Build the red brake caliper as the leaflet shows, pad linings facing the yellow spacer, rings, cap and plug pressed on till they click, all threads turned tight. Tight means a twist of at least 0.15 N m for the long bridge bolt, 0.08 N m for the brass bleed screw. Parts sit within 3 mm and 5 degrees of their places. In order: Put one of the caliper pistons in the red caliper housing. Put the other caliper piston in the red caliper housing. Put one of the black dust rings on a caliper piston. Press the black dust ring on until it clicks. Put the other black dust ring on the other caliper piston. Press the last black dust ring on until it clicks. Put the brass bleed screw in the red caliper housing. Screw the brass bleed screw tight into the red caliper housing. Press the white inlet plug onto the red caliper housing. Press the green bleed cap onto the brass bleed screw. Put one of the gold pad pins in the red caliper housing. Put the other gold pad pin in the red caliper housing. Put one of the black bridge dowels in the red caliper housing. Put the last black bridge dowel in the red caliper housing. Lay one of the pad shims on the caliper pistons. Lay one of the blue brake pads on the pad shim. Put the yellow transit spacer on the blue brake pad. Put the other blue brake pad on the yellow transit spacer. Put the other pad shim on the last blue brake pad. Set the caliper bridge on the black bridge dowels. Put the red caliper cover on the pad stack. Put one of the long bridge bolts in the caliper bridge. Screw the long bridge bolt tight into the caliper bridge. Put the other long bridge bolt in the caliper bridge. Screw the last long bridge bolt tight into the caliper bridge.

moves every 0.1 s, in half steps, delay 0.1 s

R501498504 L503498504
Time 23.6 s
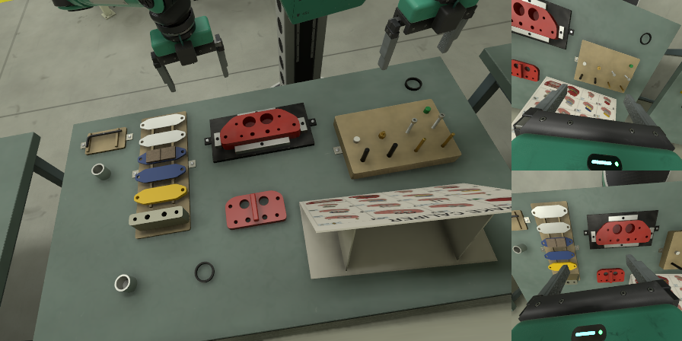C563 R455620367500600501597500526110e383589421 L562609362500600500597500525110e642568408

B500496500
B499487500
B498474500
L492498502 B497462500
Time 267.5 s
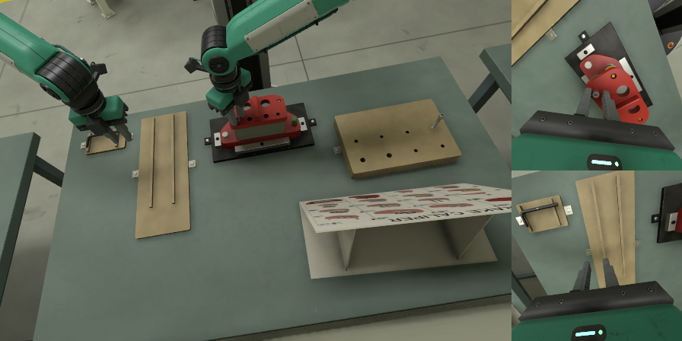C563 R397651354500600500599500513024e326556400 L470655367500600499552501586022e553560379

L502498502500388502500e504508501
L502498502498390502500
L500498502498388500500
L501498504500388502500
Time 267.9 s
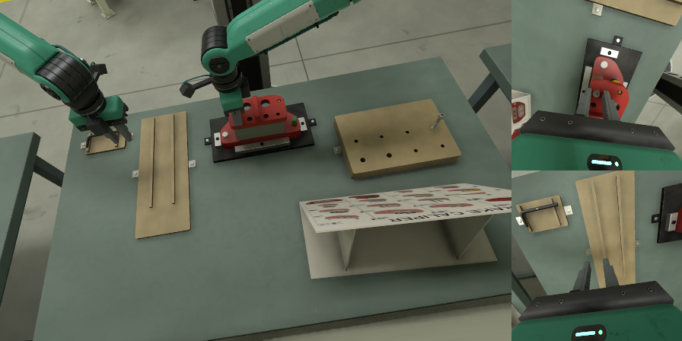C563 R397651354500600500599500513024e326556401 L470655367500600498471502596022e554562380

L501498504500388502500
L503498504500388502500e502514502
L502498502500390502500
L500498502500390502500
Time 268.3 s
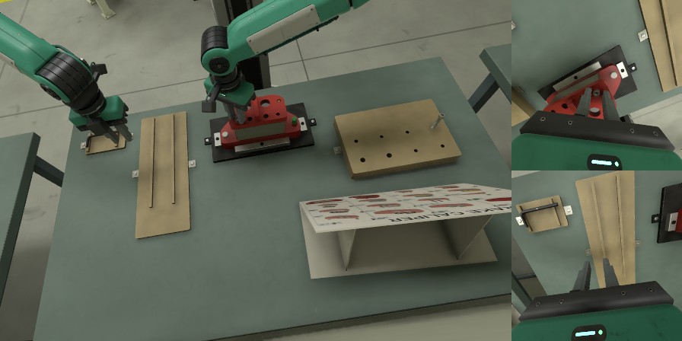C563 R397651354500600500599500513024e326557401 L470655367500600499406500533022e556566380

L501500504500388500500
L502500502498388500500
L502498502498392502500e503518504
L501498504500400502500
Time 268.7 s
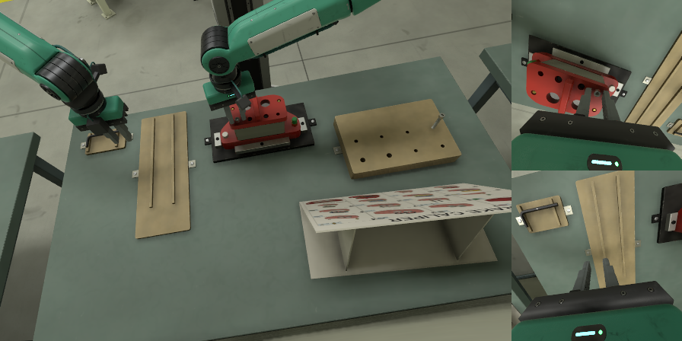C563 R397651354500600500599499513024e326556401 L470655367500600498412499452022e557571381

L501498504500416500500
L500500502500450500500
L502498502500482500500
L502498502
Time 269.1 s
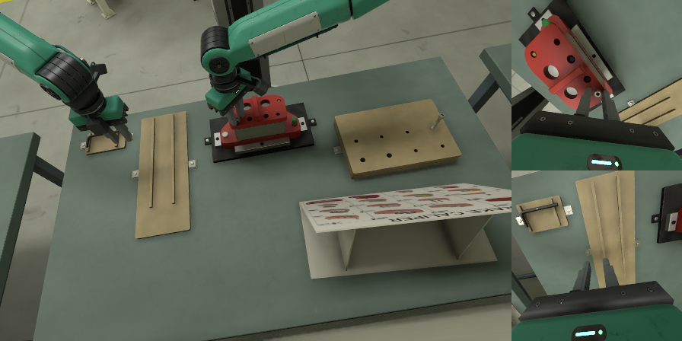C563 R397651354500600500599500513024e326556401 L469655367500600499438499422022e557573382

hold
L501498504500502500478
hold
hold
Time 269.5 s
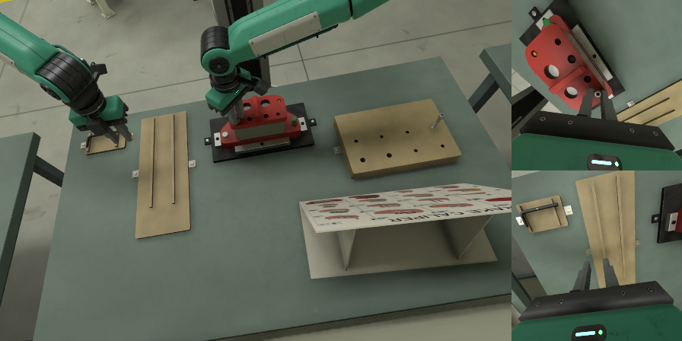C563 R396651354500600500599499513024e326556401 L469655367500600499438499422011e557573382

hold
L503498505500506500500
L503498505500534500500
L503498505500568500500e493482495
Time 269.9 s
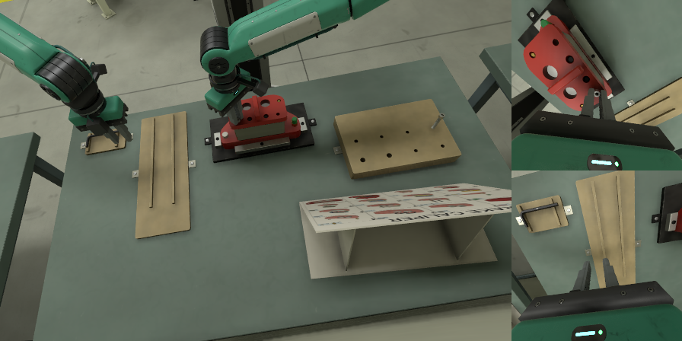C563 R396651354500600500599500513024e326556401 L469655367500600499434499425011e557573382

L503498505500594498500
L503498505500608498500
L503498504500612498500
L503498504500612498500
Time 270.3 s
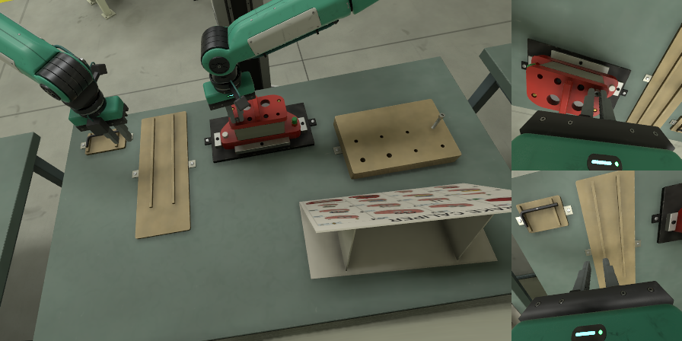C563 R397651354500600500599500513024e326556401 L469655367500600498400500496011e556568381

L503498504500612498500
L501498504500610498500
L501498504500612498500
L501498504500612498500
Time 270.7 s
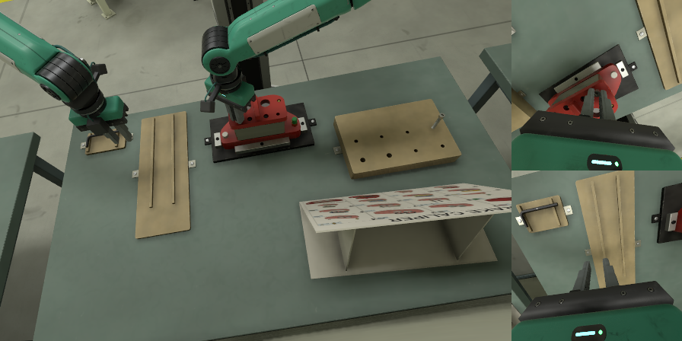C563 R397651354500600500599500513024e326556401 L470655367500600498423501564011e555566380

L499498504500612498500e489480496
L499498504500612498500
L499498506500612498500
L499498506500612498500
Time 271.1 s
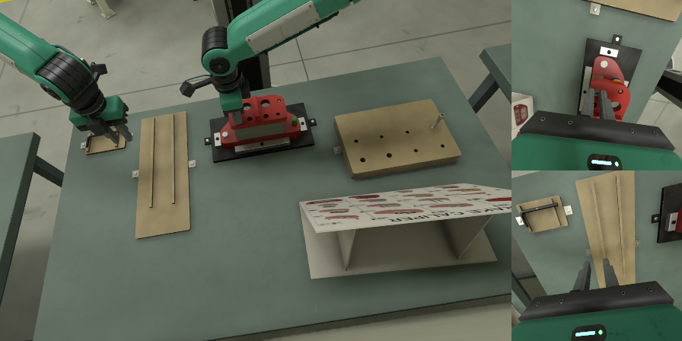C563 R397651354500600500599500513024e326556401 L470655367500600498496502600011e554562380

L499498506500612498500
L499498506502612498500
L500498508502612498500
L500498508502612498500
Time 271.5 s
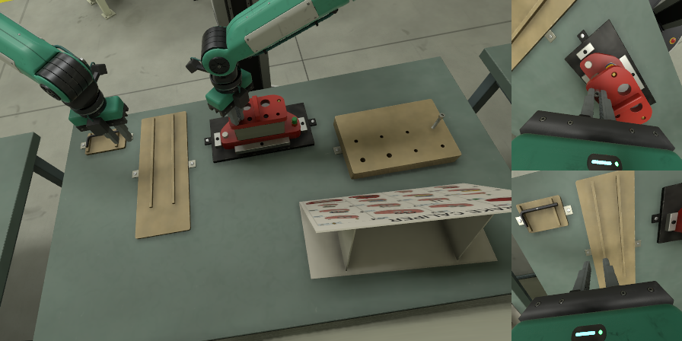C563 R397651354500600500599500513024e326556401 L470655367500600498571501570011e553560379

L500498508502612498500
L500498508502612498500e489490498
L500498508502612498500
L500498508502612498500
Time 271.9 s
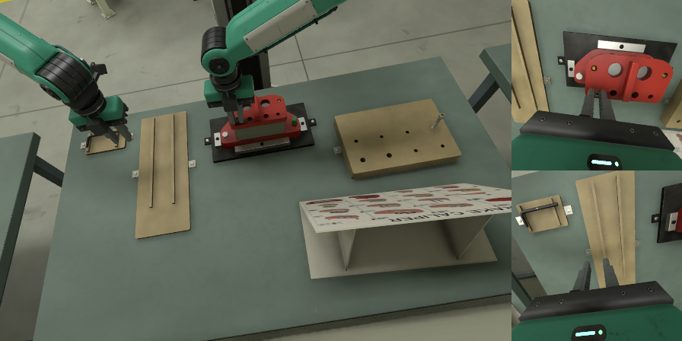C563 R397651354500600500599500513024e326556401 L470655367500600498600500494011e552558379

L502498508502612498500
L502498508502610498500
L502498508502600498500
L502498508500584498500
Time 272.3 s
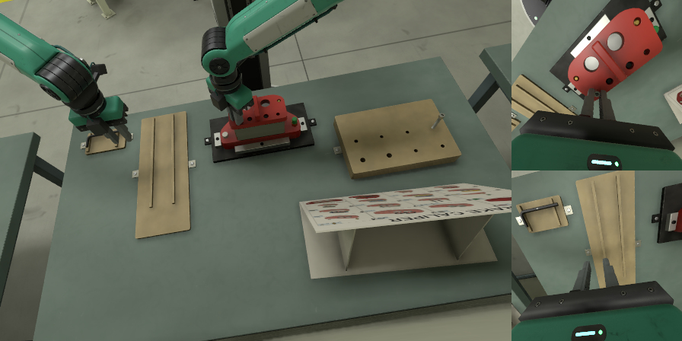C563 R396651354500600500599499513024e326556401 L469655367499600498564499423011e551557379

L504498507500552498500
hold
L504498507
hold
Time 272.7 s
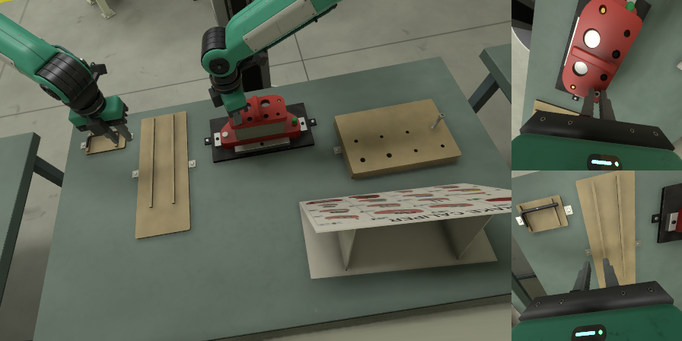C563 R396651354500600500599499513024e326556401 L469655367499600498537499407011e551556379

L504498507502500500511
hold
hold
hold
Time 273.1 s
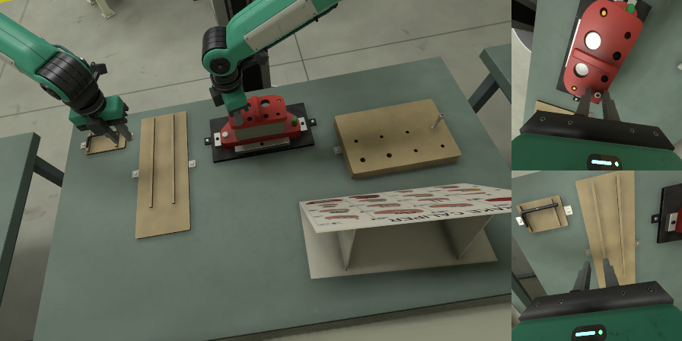C563 R397651354500600500599500513024e326556401 L470655368499600499536499407022e551556379

L500498500500494498500
L500498502500464500500
L501498504498430502500e500502500
L503498504498406502500
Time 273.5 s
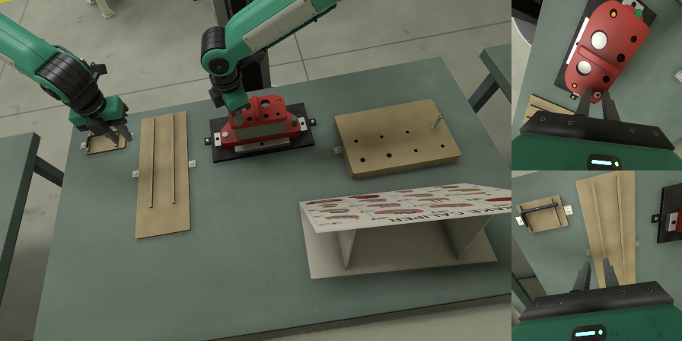C563 R396651354500600500599499513024e326556401 L469655367500600499553499415022e551556379

L502498502500394502500
L500500502500390502500e500510500
L500500502500388502500
L500498502500388502500
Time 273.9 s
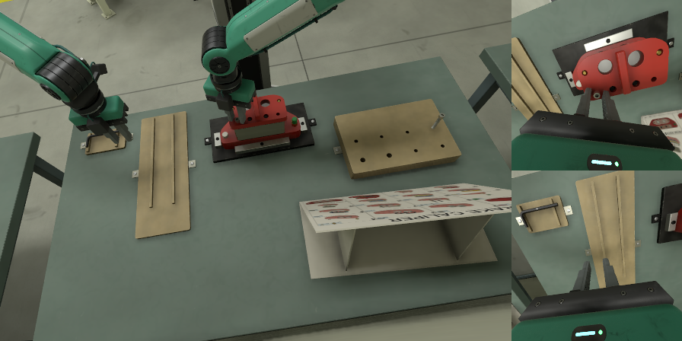C563 R397651354500600500599500513024e326556401 L470655367500600498597500477022e552557379

L502498502500388502500e500504500
L503498504500390502500
L503498504500388502500
L502498502500390502500
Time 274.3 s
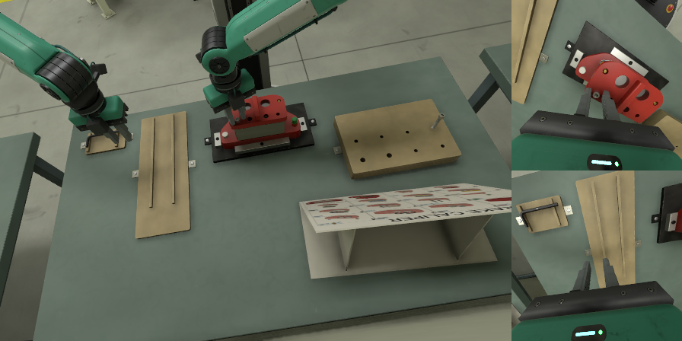C563 R397651354500600500599500513024e326556401 L470655367500600499576501566022e552559379

L500498502498388502500
L500498502498388502500
L501498504500390502500
L503498504500390502500e498510500
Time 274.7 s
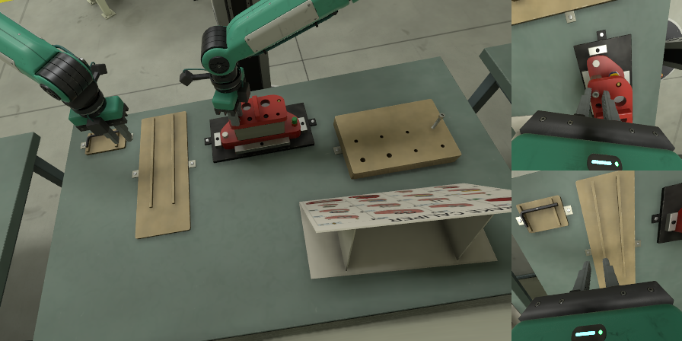C563 R397651354500600500599500513024e326556401 L469655367500600498512502599022e553561379

L502500502500390502500
L500498502500388502500
L501498504500388502500
L503498504500388500500
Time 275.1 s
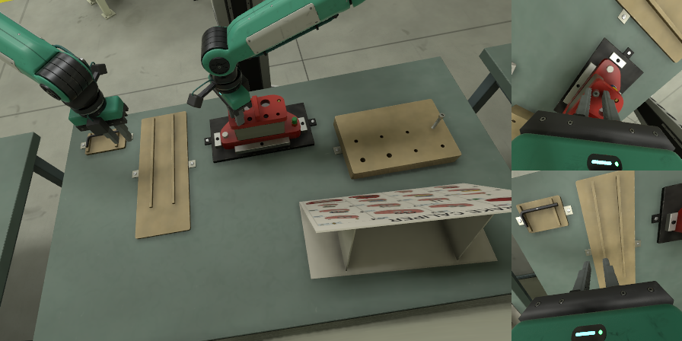C563 R397651354500600500599500513024e326556401 L469655367500600499435501576022e555564380

L502500502500388500500e502512502
L500500502498390502500
L500498502498390502500
L503498504500388502500
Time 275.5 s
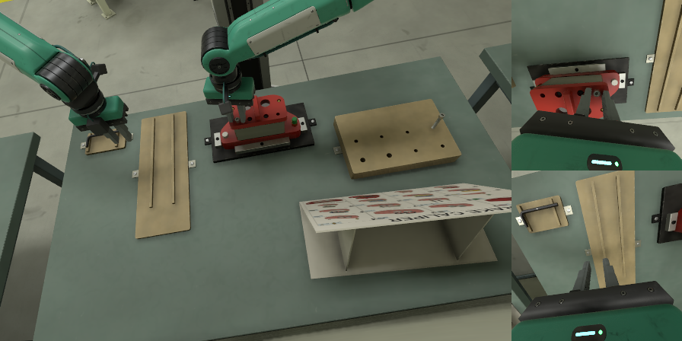C563 R396651354500600500599499513024e326556401 L469655367500600498400500492022e556568381

L503498504500390502500
L500498502500400500500e498516502
L500498502500416500500
L501498504500450500500
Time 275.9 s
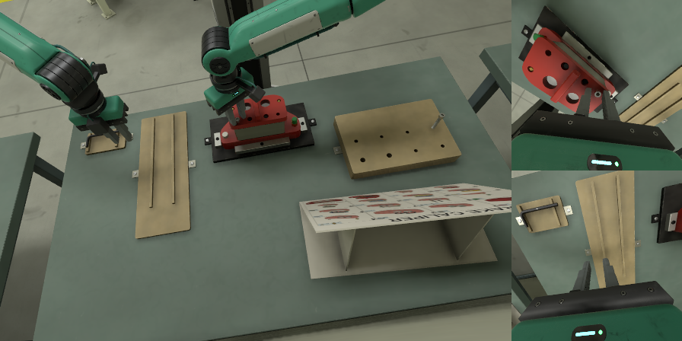C563 R397651354500600500599500513024e326556401 L470655367500600499427499432022e557571381

L501500504
hold
hold
L502498502500500500478
hold
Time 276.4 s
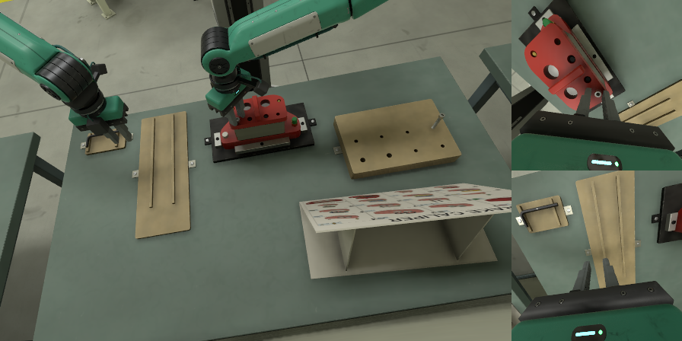C563 R397651354500600500599500513024e326556401 L470655367501600499438499422022e557573382

hold
hold
hold
hold
L503498505500500500500
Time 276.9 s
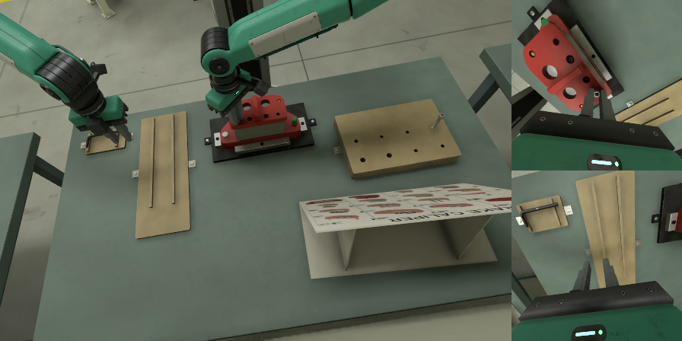C563 R396651354500600500599499513024e326556401 L469655367500600498438499422011e557573382

hold
L503498505500504500500
L503498505500528500500
L503498505500556498500
L503498505500584498500
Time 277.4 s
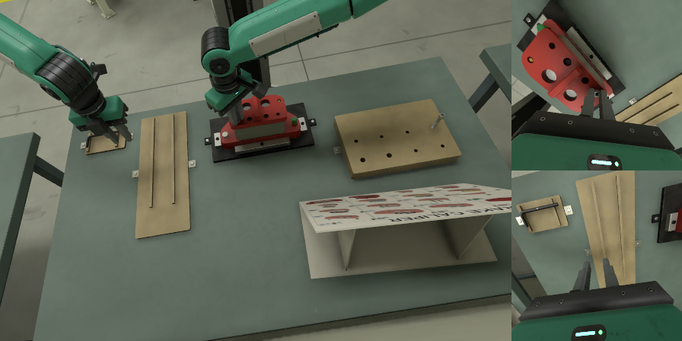C563 R396651354500600500599500513024e326556401 L469655367500600498423499436011e557572381

L503498505500602498500
L503498505502612498500e489478494
L503498505500612498500
L501498506500612498500
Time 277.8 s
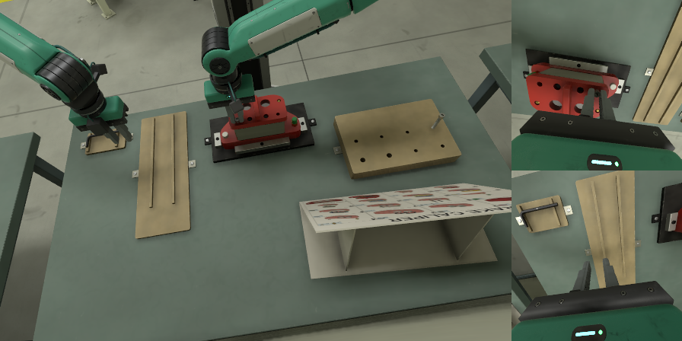C563 R397651354500600500599500513024e326556401 L470655367500600499400500499011e556568381

L501498506499614496500
L501498506499614496500
L501498506500614498500
L501498506502612498500
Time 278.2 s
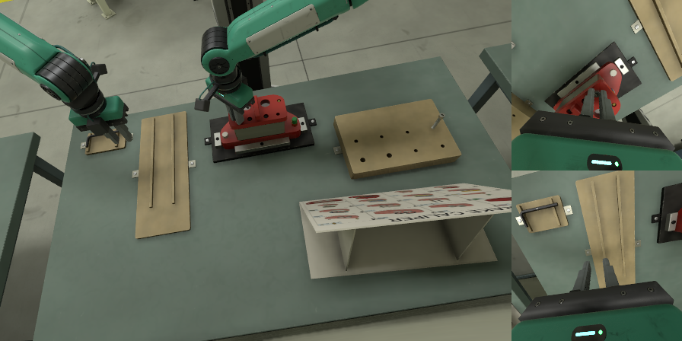C563 R397651354500600500599500513024e326556401 L470655367500600498433502574011e555565380

L501498506502612498500e487484497
L499498506500612498500
L499498506500614498500
L499498506500612498500
